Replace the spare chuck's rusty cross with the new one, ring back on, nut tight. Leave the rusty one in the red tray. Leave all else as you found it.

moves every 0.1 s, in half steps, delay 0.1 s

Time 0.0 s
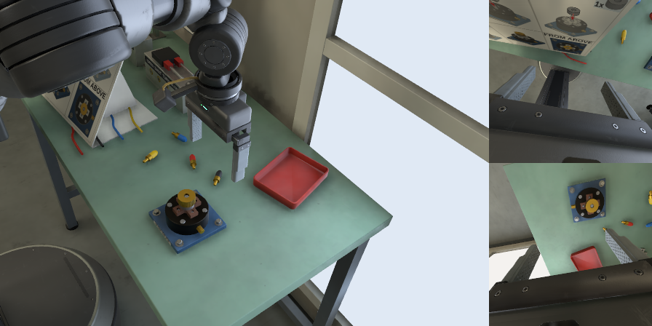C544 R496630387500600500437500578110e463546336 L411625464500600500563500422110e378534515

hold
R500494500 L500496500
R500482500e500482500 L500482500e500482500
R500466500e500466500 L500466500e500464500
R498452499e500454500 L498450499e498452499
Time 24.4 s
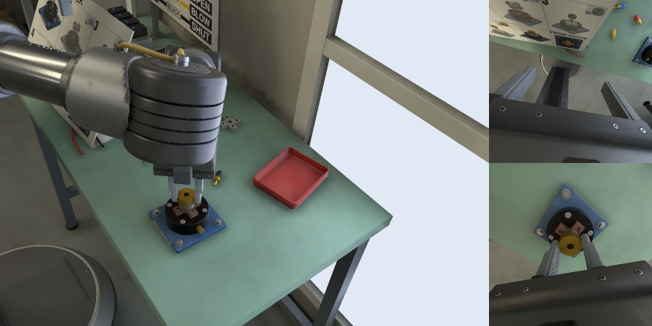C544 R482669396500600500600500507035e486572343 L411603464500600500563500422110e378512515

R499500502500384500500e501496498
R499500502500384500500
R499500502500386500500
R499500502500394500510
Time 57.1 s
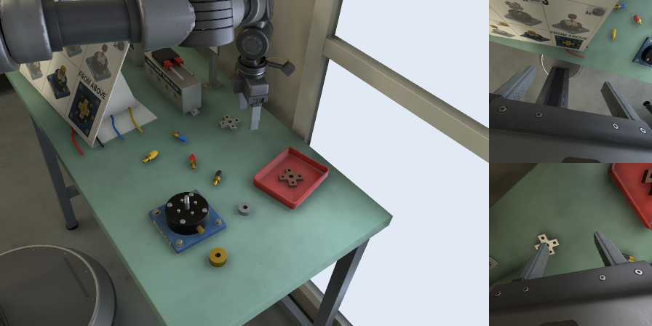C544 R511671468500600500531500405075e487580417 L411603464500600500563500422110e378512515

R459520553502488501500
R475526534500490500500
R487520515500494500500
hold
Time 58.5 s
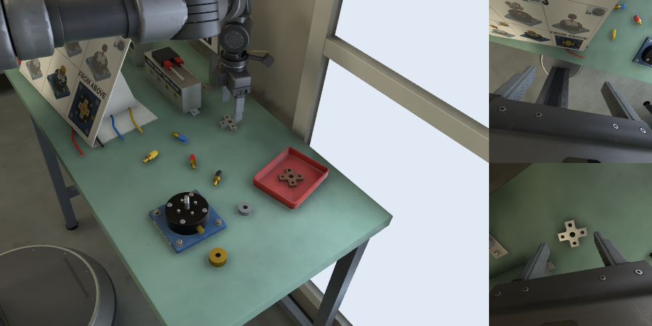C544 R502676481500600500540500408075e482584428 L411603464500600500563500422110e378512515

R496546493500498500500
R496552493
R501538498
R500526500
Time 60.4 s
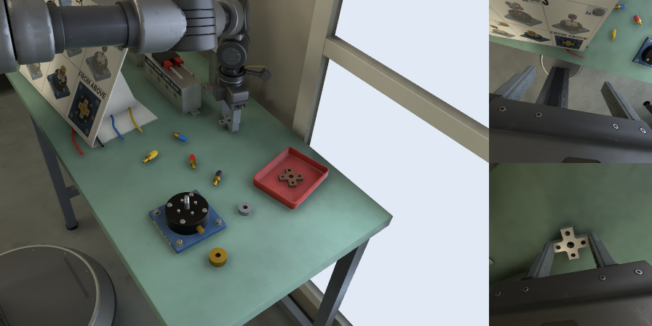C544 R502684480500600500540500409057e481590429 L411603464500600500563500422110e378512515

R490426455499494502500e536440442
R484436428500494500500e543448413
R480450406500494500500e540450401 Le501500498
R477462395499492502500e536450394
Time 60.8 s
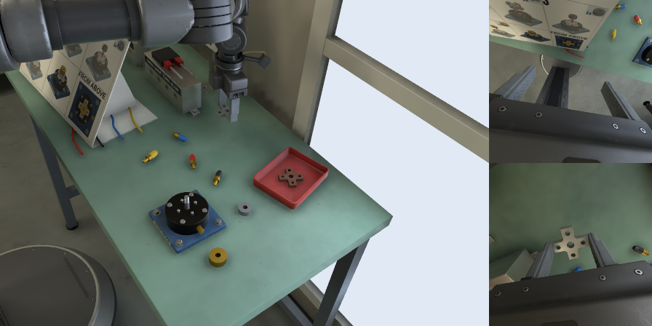C544 R499671470501600500543500410057e487579417 L411603464500600500563500422110e378512515

R476470393499492502500e527460395
R474476392498492501500
R473478394498492501500
R476480393499494502500
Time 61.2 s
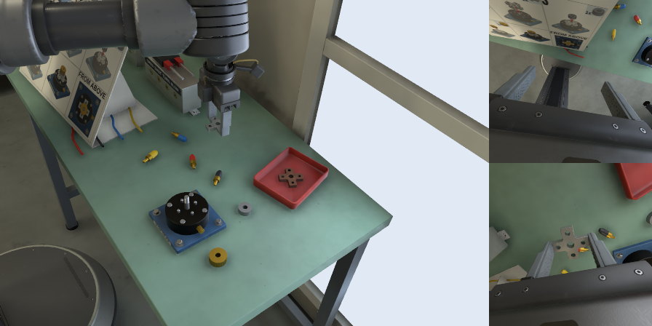C544 R494665448501600500549500413057e493571395 L411603464500600500563500422110e379512515

R476482393499494502500
R475484388499492502500
R474484390500492500500
R476486393500492500500
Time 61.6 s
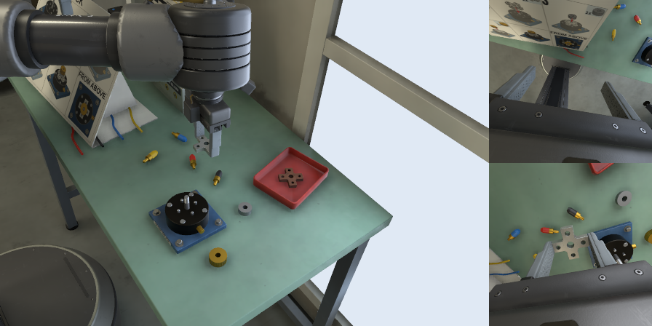C544 R489661426500600500553500415057e494569373 L411603464500600500563500422110e379512515

R475490395498494501500
R476496399498492501500e474498398
R479502410498492499500
R483510430500492500500
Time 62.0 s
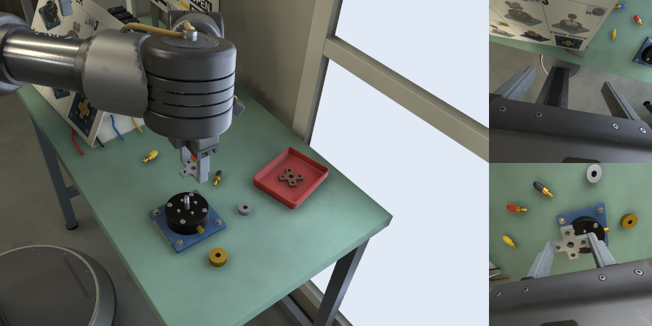C544 R484660405500600500557500418057e489569352 L411603464500600500563500422110e378512515

R489518453499494502500
R494522477
R498520493
hold
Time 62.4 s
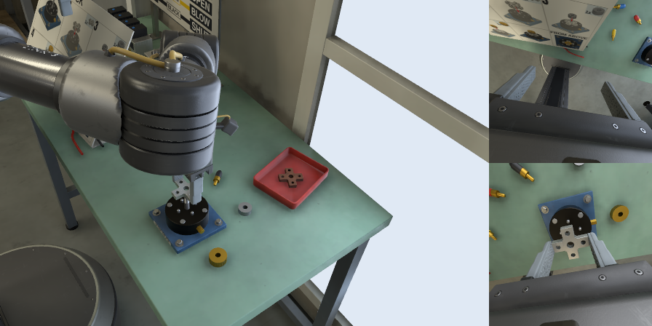C544 R482664396499600500560500420057e485572341 L411603464500600500563500422110e378512515

hold
R499498502501500498500
hold
hold
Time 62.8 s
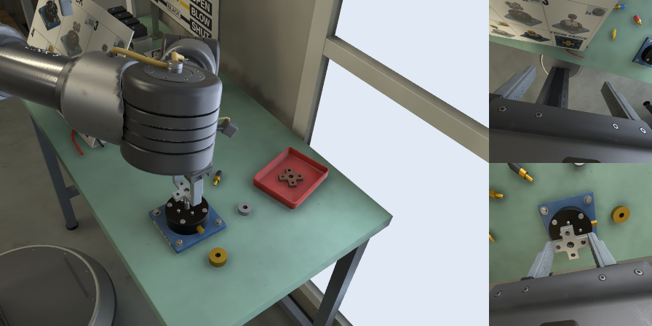C544 R482664397500600500560500420057e485573341 L411603464500600500563500422110e378512515

R500502500
R500504500
R498506499
R498508499
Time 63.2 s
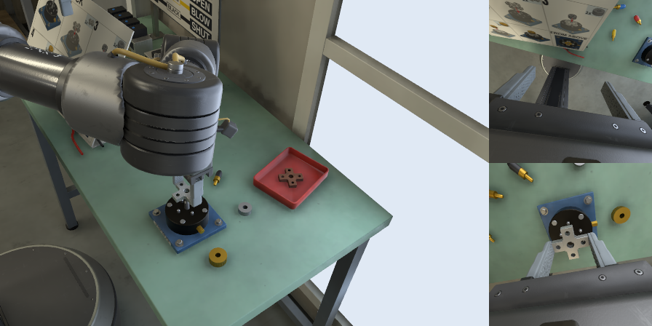C544 R482665397500600500560500420057e485573341 L411603464500600500563500422110e378512515

R500510500
R500510500
R500510500
R500510500
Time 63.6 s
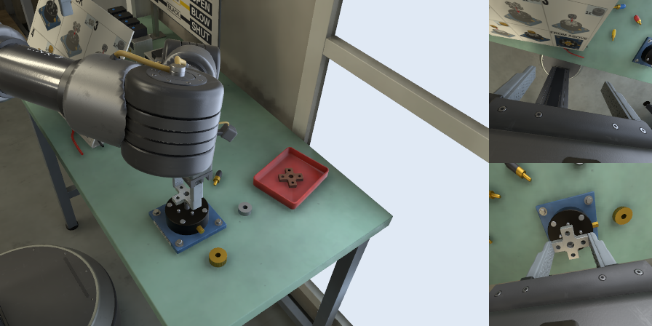C544 R482667397500600500560500420057e485574342 L411603464500600500563500422110e378512515

R500510500
R499508502
R498508501
R498510499
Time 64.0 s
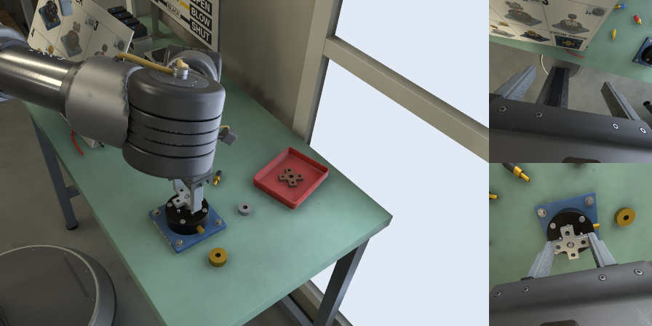C544 R482669397500600500560500420057e486575342 L411603464500600500563500422110e378512515

R500510500
R500510500
R500510500
R500510500
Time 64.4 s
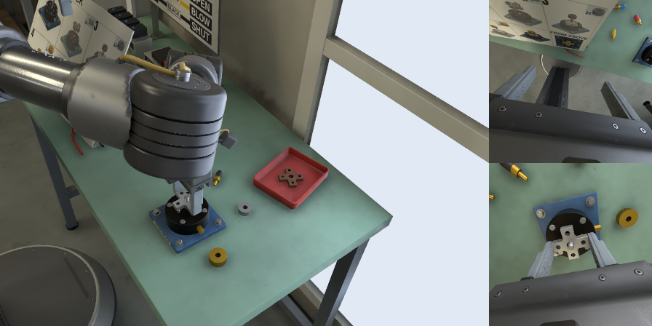C544 R482672397500600500560500420057e486576343 L411603464500600500563500422110e378512515

R500510500
R498508499
R498508499
R500510500
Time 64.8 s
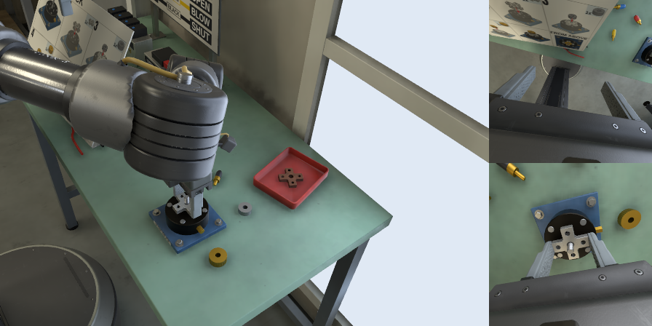C544 R482674397500600500560500420057e486577343 L411603464500600500563500422110e378512515

R499510502
R499510502
R500508500
hold
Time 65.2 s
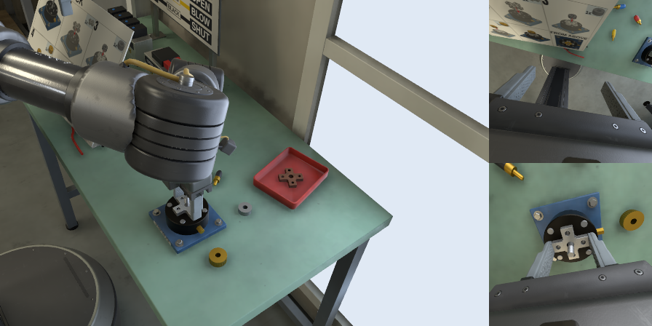C544 R482676397500600500560500420057e486578344 L411603464500600500563500422110e378512515

R500498500
hold
hold
hold
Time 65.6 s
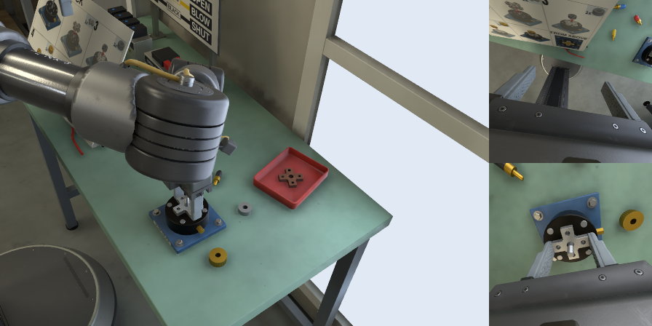C544 R482676397500600500560500420057e486578343 L411603464500600500563500422110e378512515

hold
hold
R500500500500500500518
hold
hold
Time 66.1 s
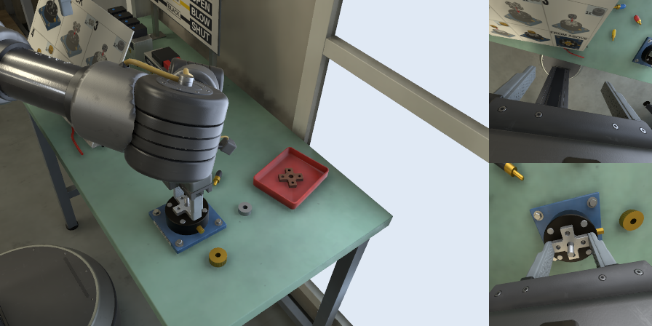C544 R482676397500600500560500420057e486578343 L411603464500600500563500422110e378512515

hold
hold
hold
R498490499
R498472499
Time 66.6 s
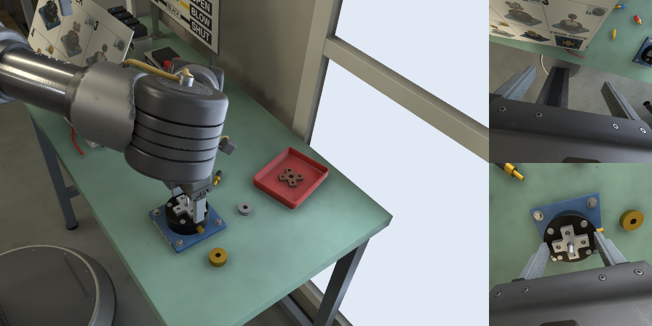C544 R482676397500600500560500420075e486578343 L411603464500600500563500422110e378512515

R500450500
R500436500
R515442506500492500473
R544464515500480500500
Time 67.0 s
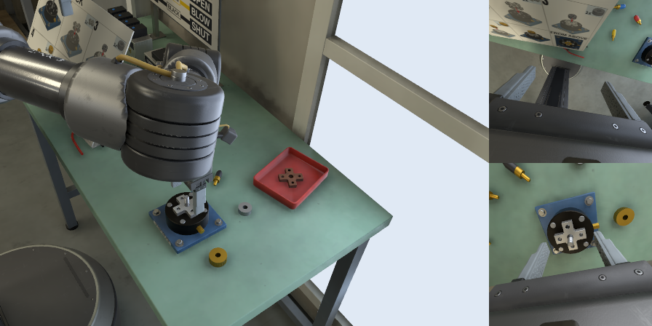C544 R482667397500600500560500420075e485575341 L411603464500600500563500422110e378512515

R570488523499470502500
R580506526498468501500
R582518526498468499500e517498541
R582524526501466498500e517496542
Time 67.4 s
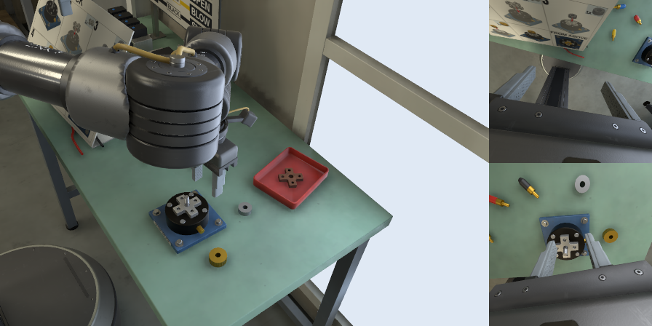C544 R494663400499600500573500432048e487572345 L411603464500600500563500422110e378512515

R574530524501466498500e516502544
R563538521501466498500
R542544513500466500500
R525542507501466498500
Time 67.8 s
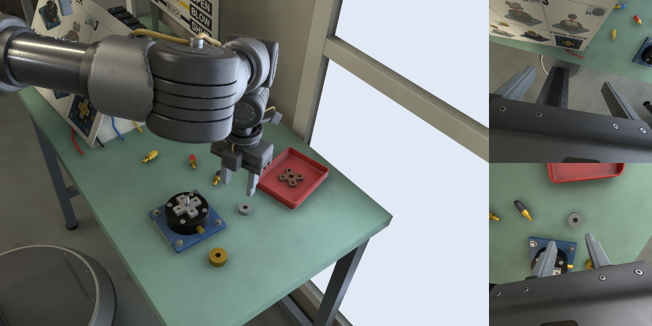C544 R509669405500600500587500451048e490573354 L411603464500600500563500422110e378512515

R510532503501474498500
R502516501
hold
hold
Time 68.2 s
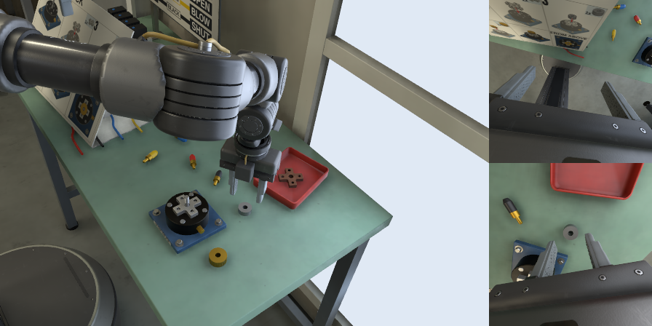C544 R512675406500600500595500467048e491576358 L411603464500600500563500422110e378512515

R500500500500500500500
hold
hold
R500512500
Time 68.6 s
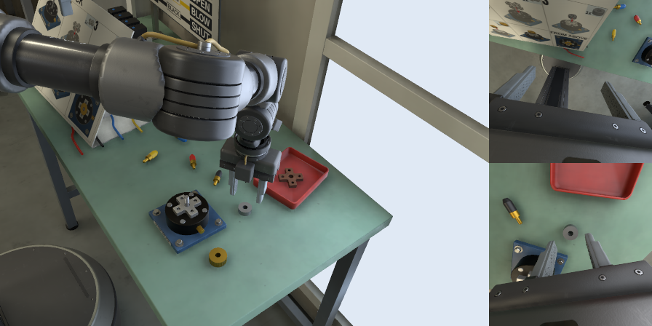C544 R512675406500600500595500467048e491576358 L411603464500600500563500422110e378512515

R500526500
R498534499
R498532499
R500532500
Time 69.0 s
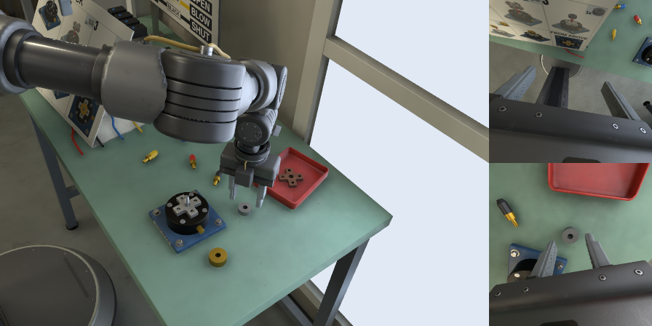C544 R512680406500600500595500467048e491578359 L411603464500600500563500422110e378512515

R500532500
R499524502
R500516500
R500506500
